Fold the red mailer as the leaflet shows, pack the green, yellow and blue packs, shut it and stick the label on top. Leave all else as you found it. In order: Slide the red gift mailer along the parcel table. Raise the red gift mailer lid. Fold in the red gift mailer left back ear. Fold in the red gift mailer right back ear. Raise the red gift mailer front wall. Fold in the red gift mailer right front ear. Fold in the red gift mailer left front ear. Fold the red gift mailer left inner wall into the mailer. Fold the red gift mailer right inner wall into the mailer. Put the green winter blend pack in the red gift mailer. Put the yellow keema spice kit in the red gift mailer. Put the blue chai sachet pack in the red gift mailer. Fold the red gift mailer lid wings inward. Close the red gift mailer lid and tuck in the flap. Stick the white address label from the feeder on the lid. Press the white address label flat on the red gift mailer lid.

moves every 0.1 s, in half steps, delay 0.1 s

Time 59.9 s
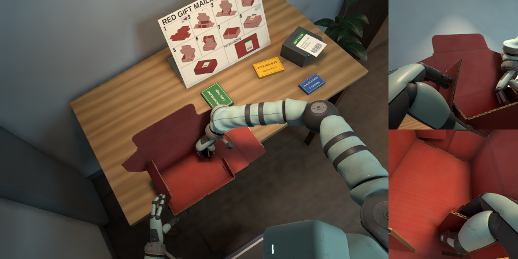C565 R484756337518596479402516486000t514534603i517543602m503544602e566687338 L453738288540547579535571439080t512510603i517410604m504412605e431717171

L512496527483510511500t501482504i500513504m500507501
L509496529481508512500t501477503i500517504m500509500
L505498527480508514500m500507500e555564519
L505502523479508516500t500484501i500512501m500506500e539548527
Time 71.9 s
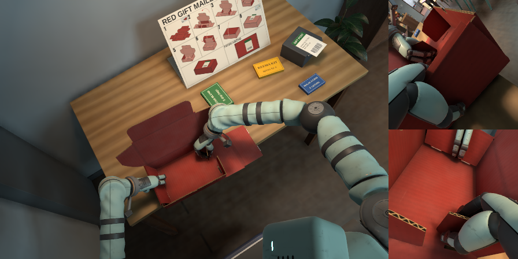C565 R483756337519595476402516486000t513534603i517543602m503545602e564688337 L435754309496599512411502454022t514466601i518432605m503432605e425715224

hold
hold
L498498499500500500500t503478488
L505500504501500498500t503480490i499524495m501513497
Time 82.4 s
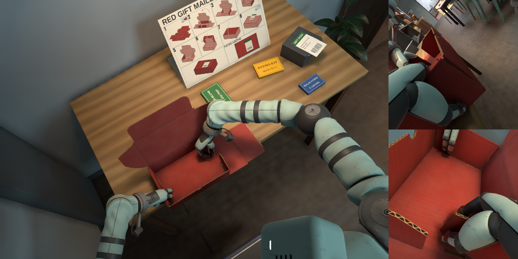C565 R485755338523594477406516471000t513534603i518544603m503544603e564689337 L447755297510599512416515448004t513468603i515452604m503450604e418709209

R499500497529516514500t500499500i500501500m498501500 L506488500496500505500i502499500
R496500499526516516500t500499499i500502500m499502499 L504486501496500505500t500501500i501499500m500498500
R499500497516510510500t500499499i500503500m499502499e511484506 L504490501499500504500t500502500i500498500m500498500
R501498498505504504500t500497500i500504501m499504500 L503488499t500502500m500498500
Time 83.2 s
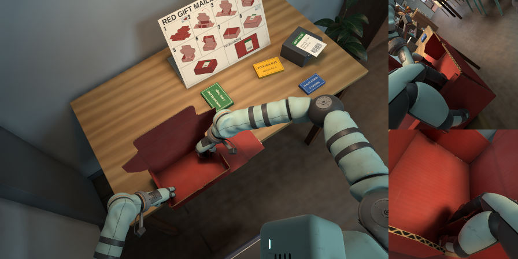C565 R484756338511599496402510485011t513527604i518550604m500551603e571684340 L449743297500599511416506445022t513478604i517443605m503442605e414700210

R510470497515488512500t500494501i500508501m502507502 L526438554488494517500t500508500i500492500m500492500
R509460499511490510500i500504501m502504501 L531476585475494517500t500502500i500499500m500499500
R508446501508490507500t500495500i500506500m501505500 L529518587471494511500t500506500i500495500m500494500
R508434501508490507500t500498500i500502500m501501500 L520550569471494503500t500505500i500495500
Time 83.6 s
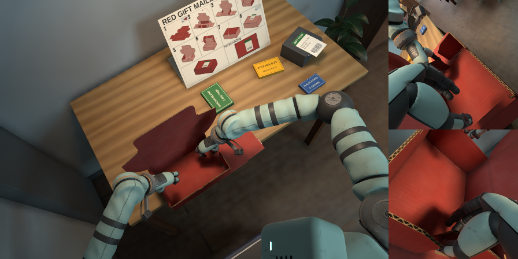C565 R485747338502600507403503476026t513520604i518558606m503559605e576679341 L454735312487599495420487442035t512484604i517437605m503436605e417693233

R505426498510490508500t500496500i500504500m500504500 L508578539475494493500t500505500
R513428494510490508500t500498500i500502500m500502500 L499592515479496486500
R543442486508490507500t500496500i500504500m500505500 L497572503487498489500
R578458479506490506500i500503500m500503500 L498544499494498494500
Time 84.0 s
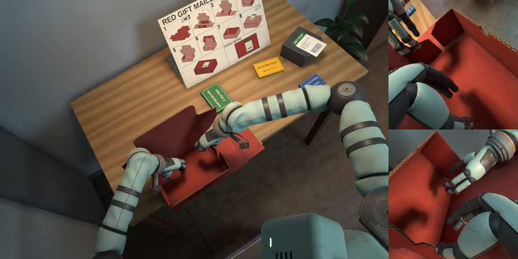C565 R490732338495599515405500469033t512517604i518562605m503562605e585671342 L455752317494598479420483442044t512489604i517432605m503432605e425700243

R597478477504486512500 L500530500495498496500
R605498480504482518500i500500499m500499500e613498480 L500524500
R604516481504480525500i500499500m500499500 L499518497498500499500
R600530482505480529500t500501500i500500501
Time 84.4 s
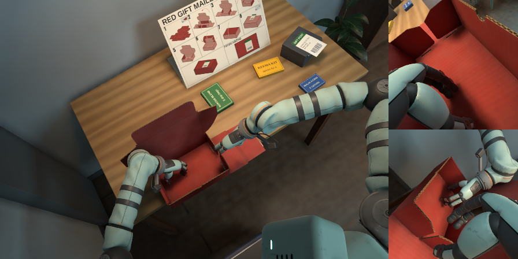C565 R511730333479596518410488457036t512515604i518563605m503563605e610670338 L455755317497597477420484442041t512489604i517434605m503436603e427702245

R588550484511482529500t501505500i500498500m500499500 Lm500495502
R577566487519486526500t500502500i500498500m500498500 Lm500494503
R566578487522488521500t500505499i500496499 Li501498500m500493503
R556586490525490519500t500499500i500499500 Li501497501
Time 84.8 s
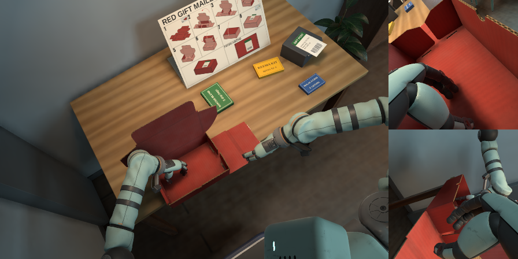C565 R528744330458587526420477445031t513518604i518561605m503562605e629678327 L455755318498597477420485442041t512489604i518434605m504436603e427702245

R544590503526492522500t500499500 Lm500492504
R534592518527494524500i500501500 Lm499491504
R525588532528496523500 Lm499491504
R513576543523498519500 Li500497500m499490504
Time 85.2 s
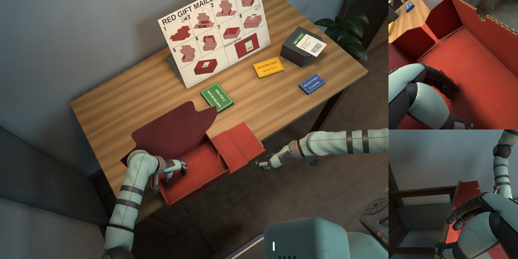C565 R536763334442572539427475436031t513517604i518561605m503561605e638707308 L455755318497597478420485442042t512489604i518434606m504436604e427702244

R491546550513500511500e470572470 Lm499489504
R472518550e461530514 Li500496500m499488504
R476502532503500499500e472508520 Lm498487504
R490498511e490500509 L498516495
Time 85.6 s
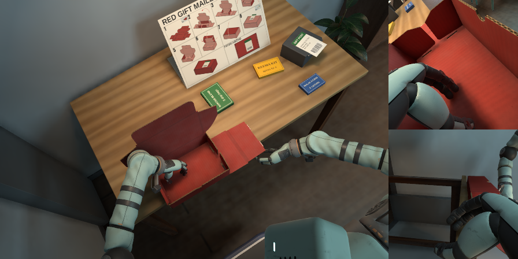C565 R533769344438566543428475435032t513517604i518561605m503561605e632717306 L455755318497597478420485442042t512489604i518432606m504436604e427702245

Re499500504 Lm498486504
R498498499500500500500 Lm498485504
Lm498484504
R498494499t500499500i500501500m500501500 Li500499500
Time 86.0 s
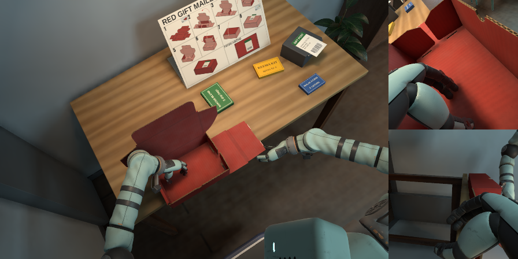C565 R533769344439566543428476435032t513517604i518561605m503561605e632717306 L455755318497597478420485442043t512489604i518431606m504436604e427702245

R502468501 Lm498483504
R502440501t500497500i500503500m500504500 Lm498482503
R499426502496500499500t500496500i500503500m500505500e520444528 Li500500499m498481503
R494424504494500500500t500497500e511440534 Li500501499
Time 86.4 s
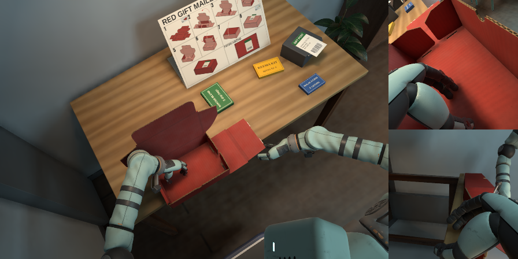C565 R533761344439567543428476435035t513516604i518563605m504564605e635709310 L455755318497597478420484442043t512489604i518431606m503435604e427702245

R484426503490498499500t500495500i500505500m500507500 Li500501500m498480503
R476426502486498497500t500497500i500503500m500505500
R464432500480498497500t500493500i500507500m500510499 Lm498479503
R453438500475496498500t500498500i500502500m500505499 Li500501500m498478503
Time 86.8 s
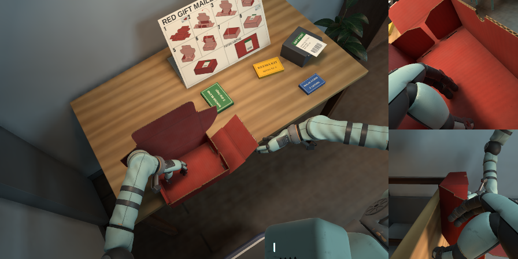C565 R528743344440572535428470437048t512510604i518569605m504572605e634697318 L455755317497597478420484442043t512489604i518432605m503435604e427702245

R444446495472496496500t500493500i500506500m499509499
R439454491466496494500i500505500 Lm498478503
R434464488462494493500m499506500e440488545 Lm498477503
R429474484458494494500m500503500e433498540
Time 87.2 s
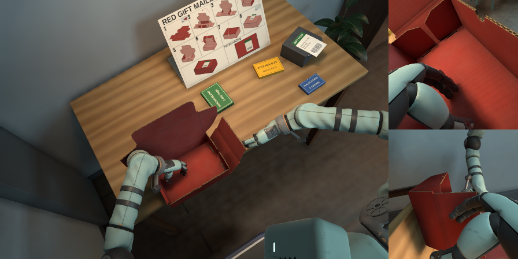C565 R517734343441579517429459443060t512504604i518574605m503579604e623693328 L455755317497597478420484442043t512489604i518432605m504435604e427702244

R426486480456494493500m500501501e425516531
R429494479456494493500m500499501e423536520 Lm498476502
R437502480463496496500m500498501e432546508
R447510483473496497500t500499500i500501500e441546500
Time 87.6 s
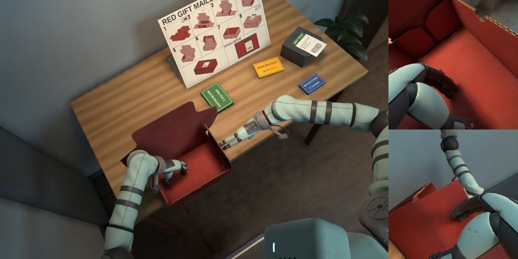C565 R502732337445583487429446455061t512503604i518575605m503579605e607699333 L455755317497597478420484442043t512489604i518432605m504434605e427702244

R453518488484494497500e446542496 Lm498476502
R457522491489494496500t500498500i500504500e447536494
R462530493492494493500e451526495 Lm498475502
R468534495498496489500t501500500i500501500m500500499e455512501
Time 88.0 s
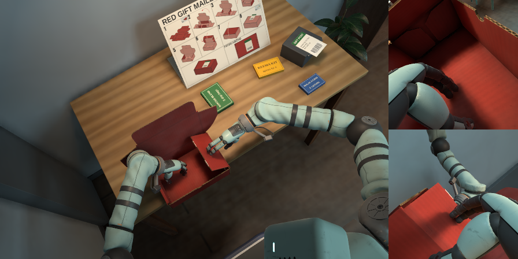C565 R492736334449582473429442459062t512502604i518577605m504577605e595707332 L455755317497597478420484442043t512489604i518432605m504434605e427702244

R476534496509498475500i500499500m500499500e463480515
R485530499519498464500t500503500i500497500m500498500e465452526
R493526502519500464500t500507500i500496500e470450525 Lm497475501
R497524501516500472500t500508500i500496500m500498500e475462517
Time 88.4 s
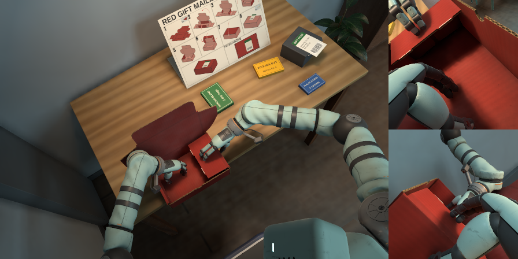C565 R488744334469593480419463454059t513504604i518575605m504576605e588700336 L455755317497598478420485442043t512489604i518432605m504434605e427702244

R499518502512500479500t500508500i499495500m500496500
R501514503508500484500t500507500i499494500m500495500
R501514503507500487500t500506500i500494500m500495500
R504516501508500490500t500506500i500494500m500496500
